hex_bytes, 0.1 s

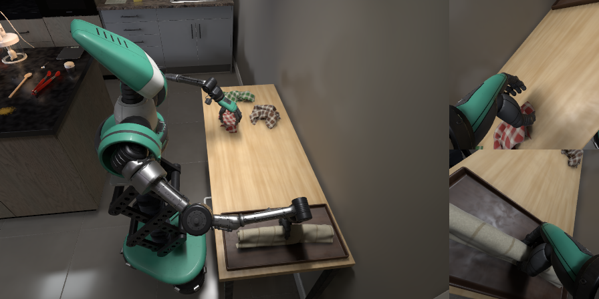R 228 951 515, 1 96 -29, -3 29 96, 18, tips 10 19 123, 23 53 127, 7 49 126, -13 58 121, -28 88 110. L 25 894 1115, -1 100 -1, -98 -1 22, 60, tips 15 -9 124, 21 -84 125, 4 -85 125, -13 -85 121, -28 -87 110. Base. Camera 1863, 0 70 71, 100 0 0

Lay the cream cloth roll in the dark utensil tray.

7F97FA804800800800F8B80080080080080080080080080080080080080080080080080080080080080060B800800800800800800800800800800800800800800800800800800
